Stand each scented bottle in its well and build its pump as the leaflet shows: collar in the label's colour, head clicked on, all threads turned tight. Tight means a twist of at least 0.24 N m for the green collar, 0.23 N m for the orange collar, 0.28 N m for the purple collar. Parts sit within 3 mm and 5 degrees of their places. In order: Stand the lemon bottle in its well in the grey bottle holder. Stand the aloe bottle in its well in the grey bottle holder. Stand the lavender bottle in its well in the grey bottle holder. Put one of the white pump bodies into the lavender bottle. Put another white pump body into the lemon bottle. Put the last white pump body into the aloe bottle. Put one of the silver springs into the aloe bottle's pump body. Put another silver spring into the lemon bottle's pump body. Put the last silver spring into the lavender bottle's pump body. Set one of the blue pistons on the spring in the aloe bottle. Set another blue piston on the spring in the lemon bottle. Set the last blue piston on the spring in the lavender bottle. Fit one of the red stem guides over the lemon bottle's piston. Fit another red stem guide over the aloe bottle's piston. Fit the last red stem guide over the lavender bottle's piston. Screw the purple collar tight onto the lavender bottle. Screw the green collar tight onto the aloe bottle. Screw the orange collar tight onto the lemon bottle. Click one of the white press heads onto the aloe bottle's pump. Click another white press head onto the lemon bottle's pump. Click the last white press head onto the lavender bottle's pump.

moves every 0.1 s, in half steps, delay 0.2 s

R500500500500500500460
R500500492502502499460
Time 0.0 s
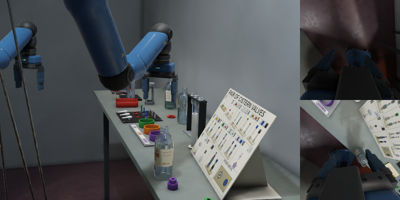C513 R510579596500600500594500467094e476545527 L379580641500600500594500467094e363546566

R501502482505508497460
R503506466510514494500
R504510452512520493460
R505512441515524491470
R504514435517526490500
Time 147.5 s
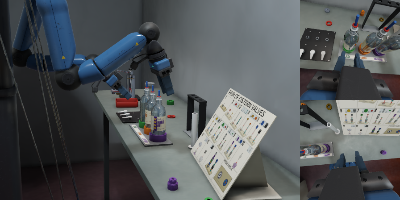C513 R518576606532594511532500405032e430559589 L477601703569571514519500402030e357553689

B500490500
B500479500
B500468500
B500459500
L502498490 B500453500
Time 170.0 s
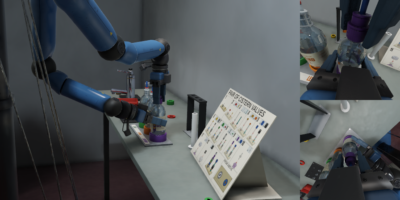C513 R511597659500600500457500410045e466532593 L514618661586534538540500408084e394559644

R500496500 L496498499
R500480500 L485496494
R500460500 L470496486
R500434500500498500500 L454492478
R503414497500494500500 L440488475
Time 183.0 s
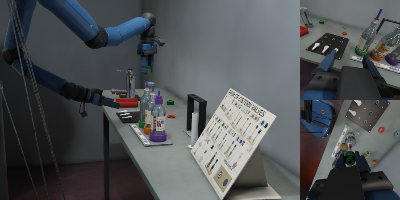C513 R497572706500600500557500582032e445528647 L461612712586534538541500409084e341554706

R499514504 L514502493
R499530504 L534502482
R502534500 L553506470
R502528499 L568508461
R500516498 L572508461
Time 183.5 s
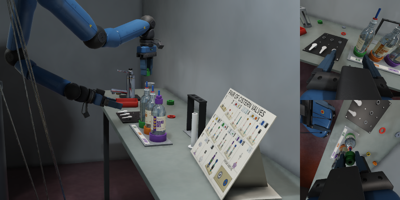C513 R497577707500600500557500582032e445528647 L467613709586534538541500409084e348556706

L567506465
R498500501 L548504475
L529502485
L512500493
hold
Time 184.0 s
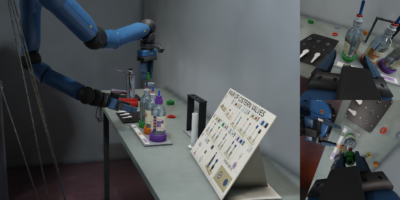C513 R497579707500600500557500582032e444528647 L482615701586534538541500409084e364559702

L498500500
hold
hold
hold
hold
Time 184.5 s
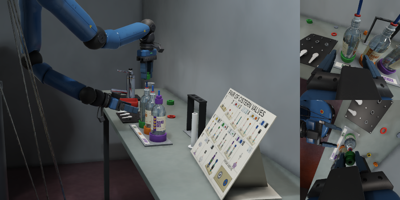C513 R497579707500600500557500582032e444528647 L482615700586534538541500409084e364559701

R500498498
hold
hold
hold
R500514500 L515502508
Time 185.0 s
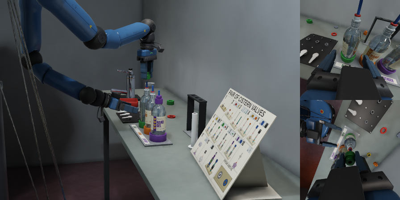C513 R497579707500600500557500582032e444528647 L482615700586534538541500409084e364559701

R502528500 L531506516498500501500
R502536500 L548508523
R502538500 L555508526
R500534500 L558508525
R500528500 L550508523
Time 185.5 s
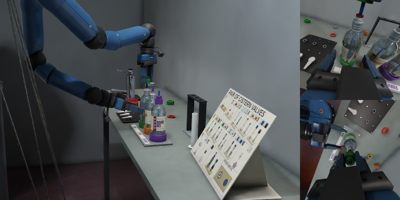C513 R497586707500600500557500582032e444528647 L492616705586535538541499409084e372559699

R500522500 L537506518
R500518502 L522502510
R498516501 L511500505
R498516500
R500518500
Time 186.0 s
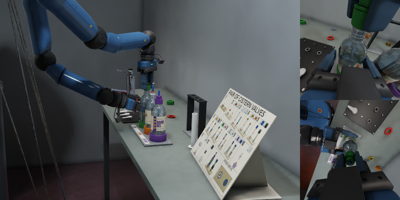C513 R497593707500600500557500582032e445528647 L501618709586535538541499409084e381559697

R500516500
R500510500
hold
hold
L500500500500500500474
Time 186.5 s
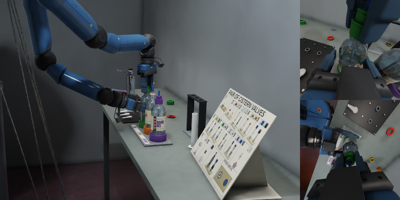C513 R497596707500600500557500582032e445527647 L501618709586535538541499409084e381559697

hold
hold
hold
hold
hold
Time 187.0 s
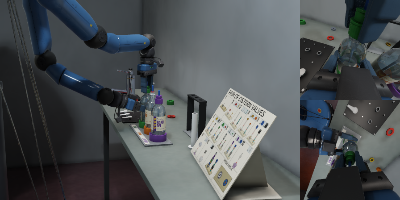C513 R497596707500600500557500582032e445527647 L501618709586535538540499409065e381559697

hold
L500500500500498500493
L500500500500498500504
hold
hold
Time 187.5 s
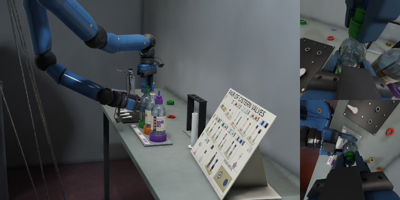C513 R497596707500600500557500582032e445527647 L501618709586535538541499409064e382559697

hold
hold
hold
hold
R500504498498546500500
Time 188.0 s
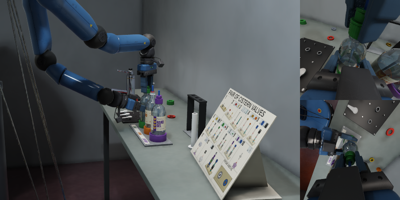C513 R497596707500600500557500582032e445527647 L501618709586535538541499409064e382559697

R500504498498592500500
R500504498500608500500
R500504498500608500500
R500504498498608500500
R500504498498608500500
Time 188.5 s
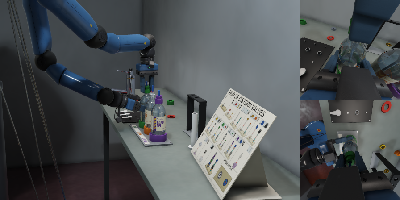C513 R497596707500600500598500522032e445527647 L501618709586535538541499409064e382559697

R500504498498610500500
R501504496498610500500
R501504496498610500500
R501504496498610500500
R499504496498610500500
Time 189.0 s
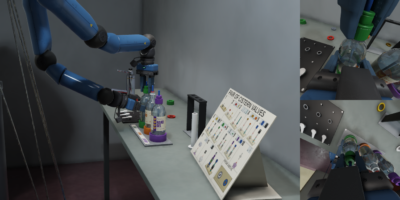C513 R497596707500600501569501428032e445527647 L501618709586535538541499409064e382559697

R499504496498608500500
R500504498498608500500
R500504498498610501500
R499504498498610501500
R499504496498608500500
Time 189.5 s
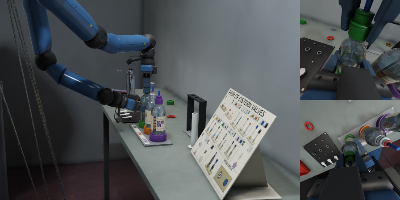C513 R497596707500600501474501403032e445527647 L501618709586535538541499409064e382559697

R499504496498610500500
R499504498498610501500
R499504498498608501500
R499504498498608501500
R499504498498610501500
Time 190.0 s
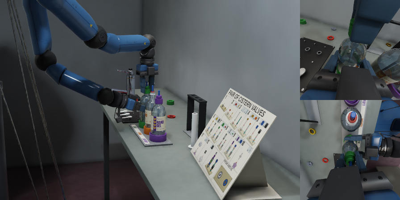C513 R498596707500600501404500471032e445527647 L501618709586535538541499409064e382559697

R499504498498602501510
R499504498500564502500
hold
R500502498498504500500
R500498500498494500500
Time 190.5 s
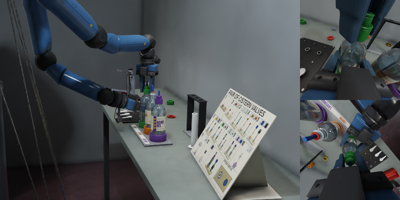C513 R497597707500600500408500539042e445527647 L501618709586535538541499409064e382559697

R498498500500458500500
R500498500500420500500
R500500500500402500500
R500500500500398500500
R500500500500398502500
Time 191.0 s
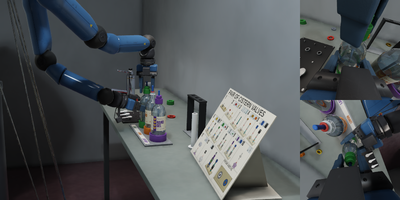C513 R497597707500600500400500490042e445527647 L501618709586535538541499409064e382559697

R500498500500398502500
R500498500500398500500
R498500500500400500500
R500500500500400500500
R500500500500398500500
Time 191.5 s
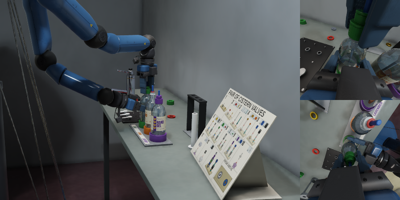C513 R497597707500600500452500412042e445527647 L501618709586535538541499409064e382559697

R500500500500398500500
R500500500500398502500
R500500500500400502500
R500500500500400500500
R500500500500398500500
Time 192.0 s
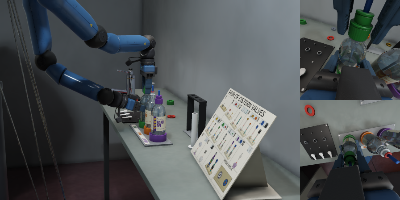C513 R497597707500600500545500411042e445527648 L501618709586535538541499409064e382559697

R500498500500406500500
R500498500500442500500
hold
hold
R500500500500500500500
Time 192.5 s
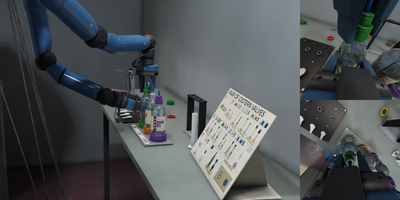C513 R497597707500600500590500455042e445527648 L501618709586535538541499409064e382559697

hold
R500500500500494500500
R500500500500458500500
R500500500500418500500
R500500500500402500500
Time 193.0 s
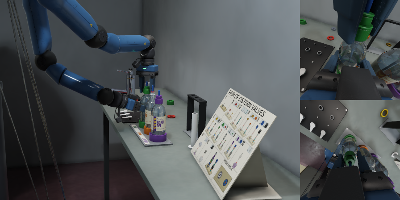C513 R497597707500600500595500468042e445527648 L501618709586535538541499409064e382559697

R498498500500400500500
R498498500500398500500
R500500500500398500500
R500500500500400500500
R500500500500400502500
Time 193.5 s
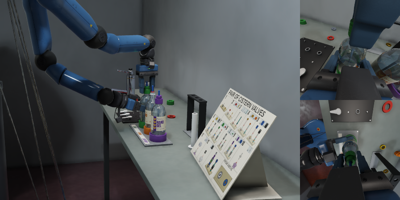C513 R497597707500600500581500559042e445527647 L501618709586535538541499409064e382559697

R500500500500398502500
R502498500500398500500
R500500500500398500500
R498500500500406500500
R500500500502442500500
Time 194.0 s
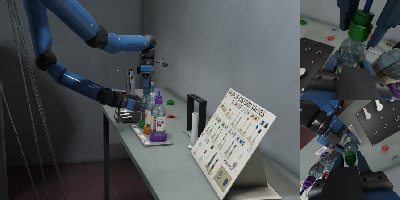C513 R497597707500600499497501600042e445527648 L501618709586535538541499409064e382559697

R500500500500480500500
hold
R500498500500500500484
hold
hold
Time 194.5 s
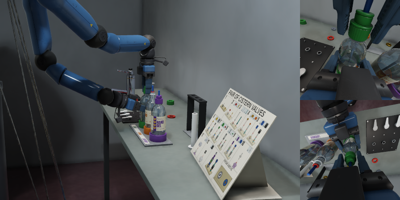C513 R497597707500600499471500596042e445527648 L501618709586535538541499409064e382559697

hold
R500500500500508500500 L500500502
R500500500500542500500
R500500500500578500492 L500500502500500500500
R500500498500594500500
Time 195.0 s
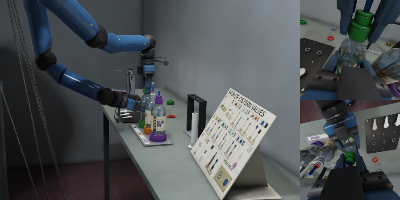C513 R497596707500600500485500599033e445527648 L501618709586535538541500409064e382559697

R500500498500596500500
R500502498498596500500
R500502498498596500500
R500500498498596500500
R500500498498598500500
